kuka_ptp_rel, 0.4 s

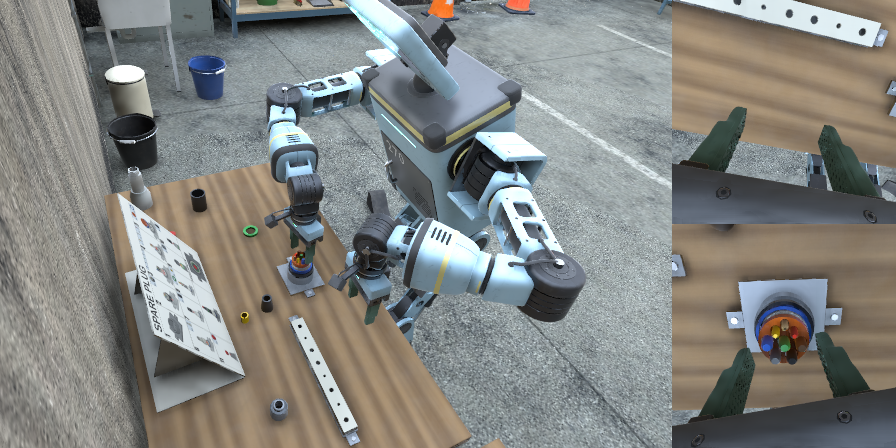R joints 112 -1 -99 84 -90 81 -107, 445 79 104, 0 -1 -100, 21 -98 1, 57. L joints 123 70 -100 122 92 -87 51, 411 336 171, 1 0 -100, 0 -100 0, 67. Torso joints 437. Base. Camera 777 828 954, -37 -64 -67, -90 42 8

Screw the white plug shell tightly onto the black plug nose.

R: PTP_REL {A1 -0.08, A2 -0.13, A3 0.09, A4 -0.79, A5 0.21, A6 0.10, A7 -0.68}
L: PTP_REL {A1 -0.19, A2 -0.48, A3 -0.09, A4 -0.76, A5 0.04, A6 0.11, A7 -0.29}
SET_base({forward 4.5, left 0.1, turn_left -0.01})
